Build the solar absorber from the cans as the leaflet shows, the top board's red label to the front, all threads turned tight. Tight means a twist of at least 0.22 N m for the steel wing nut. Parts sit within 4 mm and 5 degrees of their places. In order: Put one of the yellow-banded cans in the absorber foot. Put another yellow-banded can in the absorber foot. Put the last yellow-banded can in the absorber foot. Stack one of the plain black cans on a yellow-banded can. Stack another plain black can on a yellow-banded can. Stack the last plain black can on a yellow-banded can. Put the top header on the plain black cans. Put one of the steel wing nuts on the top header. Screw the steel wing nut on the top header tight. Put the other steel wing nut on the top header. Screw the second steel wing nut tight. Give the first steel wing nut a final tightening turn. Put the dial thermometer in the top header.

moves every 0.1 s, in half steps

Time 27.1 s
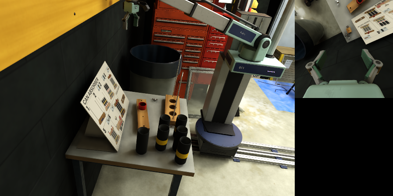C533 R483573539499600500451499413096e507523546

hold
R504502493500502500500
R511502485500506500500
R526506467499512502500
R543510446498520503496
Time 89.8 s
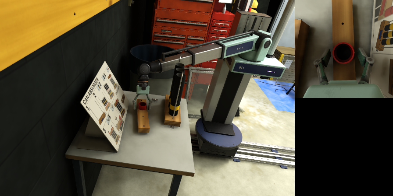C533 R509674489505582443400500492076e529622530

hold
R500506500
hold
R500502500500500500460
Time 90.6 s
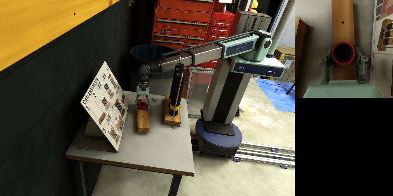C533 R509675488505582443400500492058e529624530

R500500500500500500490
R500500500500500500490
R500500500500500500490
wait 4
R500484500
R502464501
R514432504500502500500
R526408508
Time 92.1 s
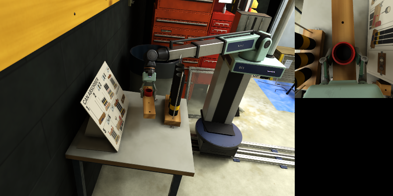C533 R517650491503582443400500495058e537603533

R548382516498506499500
R547382515498506499500
R547384515500506500500
R547384515500506500500
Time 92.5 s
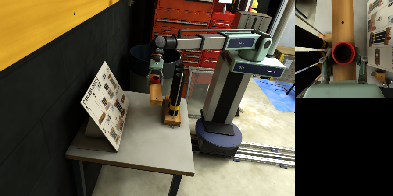C533 R524631494501582443400500499058e546587535

R547382515500506500500
R547382515497506501500
R547382515497506501500
R547384515497506501500
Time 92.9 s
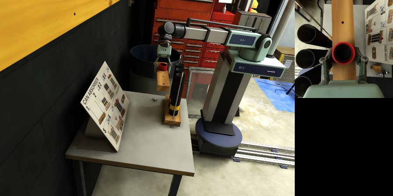C533 R532612497498582443400500502058e555570538

R547382515498506499500
R548386516498506499500
R554396522
R565414528498506499500
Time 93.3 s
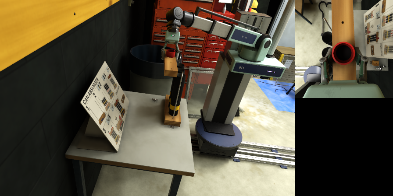C533 R540594500497582443400500506058e563555541

R579440539498506499500
R589466547
R581494544500504500500
R562512536
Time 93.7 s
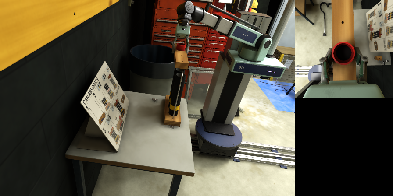C533 R553589507495582443400500509058e577549548

R538522522500502500500
R517524510
R505516503
hold
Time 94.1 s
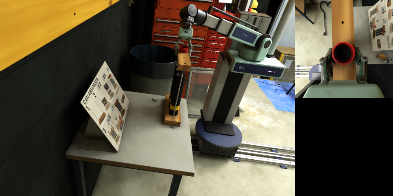C533 R557592509495582443400500509058e582552550

hold
hold
R502502501
R502504501
R502508501497500501500
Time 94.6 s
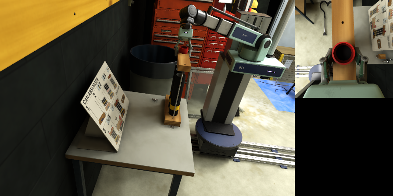C533 R557593509495582443400500509058e582553550

R500512500
R500516500
R500516500
R500516500
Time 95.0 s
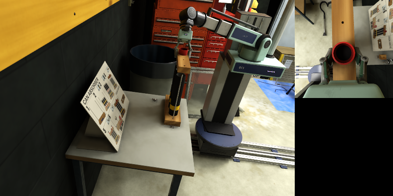C533 R557596509495582442400500509058e582555551

R500512500
R500510500
hold
hold
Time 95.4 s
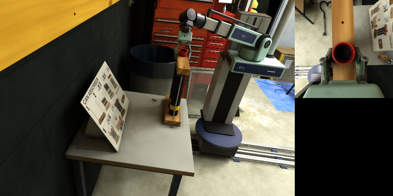C533 R557597509495582442400500509058e582557551

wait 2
R499504502
R499508502
R500516500
R500524500
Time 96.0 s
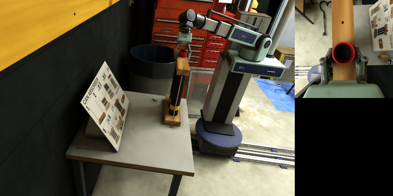C533 R556599509495582442400500509058e582558551

R502530501
R502534501
R500530500
R500524500
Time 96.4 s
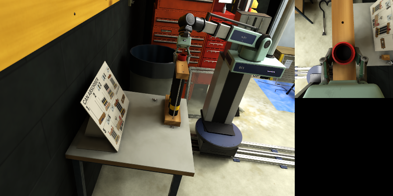C533 R557604509495582442400500509058e582562551

R500516500
R500512500
hold
hold
